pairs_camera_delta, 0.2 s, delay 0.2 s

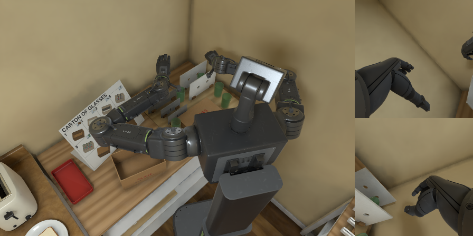R 183 -317 1473, 15 7 99, -53 -83 14, 18, tips 13 18 105, 12 60 106, 5 37 63, -8 34 56, -18 33 50. L -48 -248 1279, 4 -20 98, -4 98 20, 81, tips 13 10 103, 18 -89 104, 3 -90 105, -10 -90 102, -24 -88 86. Base. Camera 2173, 0 -59 -81

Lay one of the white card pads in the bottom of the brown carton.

R: position x=-24 y=+30 z=+99 rotation rx=-6.5 ry=+11.9 rz=-7.2 thumb thumb_x=+0 thumb_y=+0 thumb_z=+0 index index_x=+0 index_y=+0 index_z=+0 middle middle_x=+0 middle_y=+0 middle_z=+0 ring ring_x=+0 ring_y=+0 ring_z=+0 little little_x=+0 little_y=+0 little_z=+0 | L: position x=-1 y=+0 z=+0 rotation rx=+0.0 ry=+0.1 rz=+0.0 thumb thumb_x=+0 thumb_y=+0 thumb_z=+0 index index_x=+0 index_y=+0 index_z=+0 middle middle_x=+0 middle_y=+0 middle_z=+0 ring ring_x=+0 ring_y=+0 ring_z=+0 little little_x=+0 little_y=+0 little_z=+0 | base forward=+0 left=+0 turn_left=+0.0
